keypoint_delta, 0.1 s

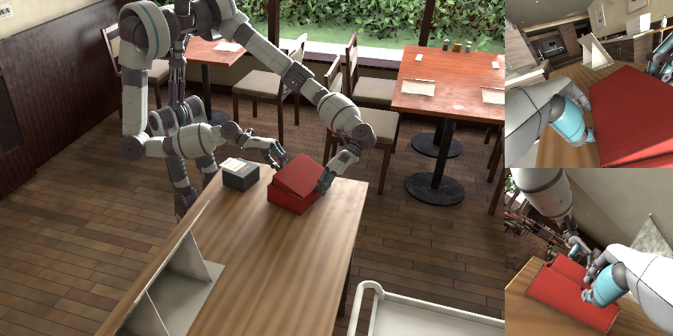R 102 1012 1566, 53 75 -39, 60 -66 -46, 13, tips 21 41 153, 30 77 155, 6 72 154. L 265 1044 1464, -38 92 -3, 48 23 84, 40, tips 22 -27 153, 30 -88 155, 5 -89 155. Base. Camera 1111, -1 54 84, 100 1 0

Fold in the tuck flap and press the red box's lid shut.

R505503495493506507501499501t500501500i501500500m500512504 L496501501499499501498499502t504501500i502501500m500500500 B500500500
